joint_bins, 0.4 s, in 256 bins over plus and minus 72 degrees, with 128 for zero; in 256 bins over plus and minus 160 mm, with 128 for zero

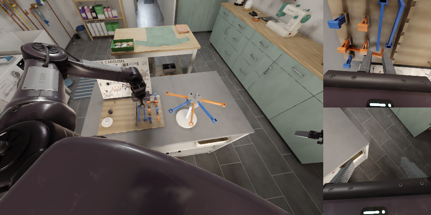R joints 27 119 -32 129 -51 -9 123, 431 -465 1224, 51 -23 -83, -12 -97 20, 110. L joints 91 54 -123 98 -54 -17 -17, 491 319 975, 21 13 -97, -51 86 0, 24. Torso joints 911. Base. Head 22 57. Camera 120 26 1609, 50 20 -84, 37 -93 0

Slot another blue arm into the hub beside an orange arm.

128 128 128 128 128 128 128 255 126 128 128 126 130 128 126 55 128 128 128 128 128 128
